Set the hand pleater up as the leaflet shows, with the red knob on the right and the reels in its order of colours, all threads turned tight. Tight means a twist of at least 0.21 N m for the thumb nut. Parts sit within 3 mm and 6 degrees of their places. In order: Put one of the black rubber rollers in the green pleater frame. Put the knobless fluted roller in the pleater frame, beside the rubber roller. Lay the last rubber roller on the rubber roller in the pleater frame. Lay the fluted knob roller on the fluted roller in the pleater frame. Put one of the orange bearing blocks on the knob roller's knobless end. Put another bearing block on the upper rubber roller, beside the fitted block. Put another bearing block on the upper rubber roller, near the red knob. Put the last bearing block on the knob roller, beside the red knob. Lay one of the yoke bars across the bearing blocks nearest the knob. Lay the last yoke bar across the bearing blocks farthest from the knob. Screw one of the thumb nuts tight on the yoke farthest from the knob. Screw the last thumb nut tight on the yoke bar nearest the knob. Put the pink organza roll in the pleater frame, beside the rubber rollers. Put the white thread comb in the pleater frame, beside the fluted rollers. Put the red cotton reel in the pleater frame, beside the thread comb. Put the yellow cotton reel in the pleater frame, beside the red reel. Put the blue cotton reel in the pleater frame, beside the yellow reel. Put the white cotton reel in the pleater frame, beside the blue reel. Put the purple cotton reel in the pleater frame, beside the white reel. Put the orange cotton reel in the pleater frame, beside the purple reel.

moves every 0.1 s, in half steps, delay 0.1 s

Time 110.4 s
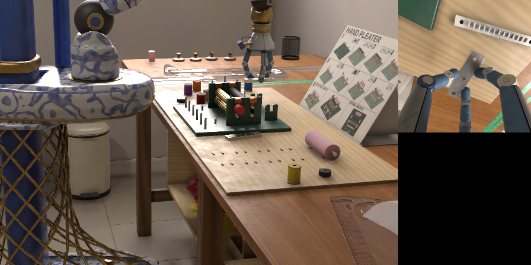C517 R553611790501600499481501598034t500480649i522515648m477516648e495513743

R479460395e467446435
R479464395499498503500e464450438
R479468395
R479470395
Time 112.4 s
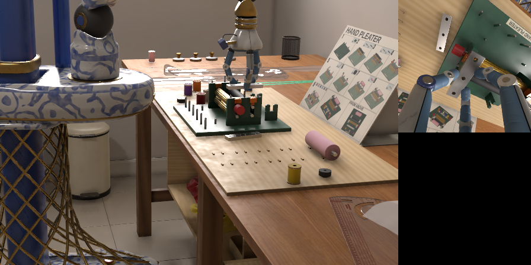C517 R535597700502600499475502597034t500480649i522515648m477516648e466488702

R499502498498504501500
R501506497498506501500
R501510497
R499514498
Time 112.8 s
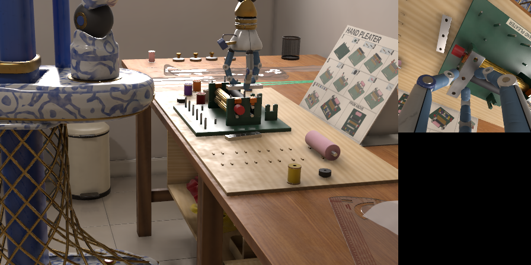C517 R535598700501600498478502597034t500480649i522515648m477516648e467488702

R498520501
R500522500
R500520500
R500516500
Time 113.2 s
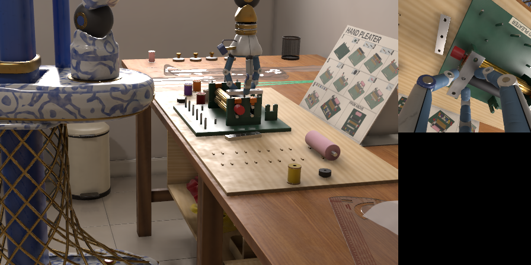C517 R535602699501600498478502597034t500480649i522515648m477516648e469490701

hold
R500502500
hold
hold
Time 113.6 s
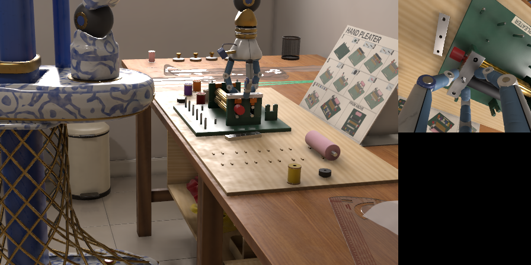C517 R535604699501600498478503597033t500480649i522515648m477516648e470490701

Rt500496499i504502500m495503500
hold
Rt500496499i504502499
Rt500496499i504502500m497501500
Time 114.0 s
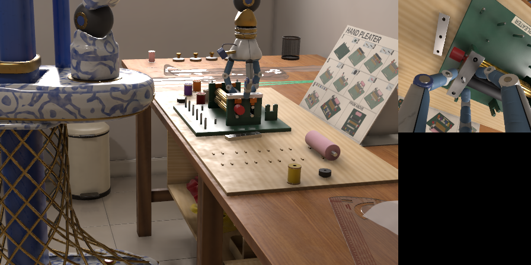C517 R535604699501600498478503597040t500477648i525516648m473518648e470490701

Rt500494500m499500500
Rt500494500i503500500m500499499
Rt500497500m500499499
Rm499499499
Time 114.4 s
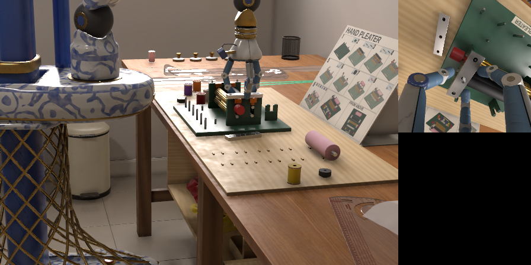C517 R535604699501600498478503597048t500471647i528517648m472518648e470490701

Rt500501499i501500499
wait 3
R500484500500504500500
R499468498500514500500
R499466492500544500500
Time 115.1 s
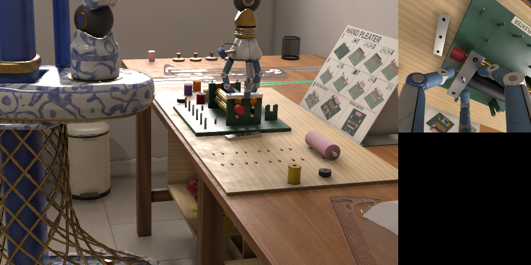C517 R535603699501600498479503598048t500472646i529517647m471518647e469490701

R497474484500574500500
R497484478500592500500
R497488472500598500500
R495492468500600500500
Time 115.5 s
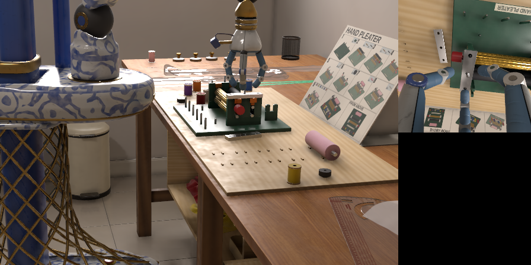C517 R534597696500600497533502594048t500472646i529517647m471517647e467488705

R495496466500600500500
R495502466500600500500
R494506464500600500500
R494512464500600500500
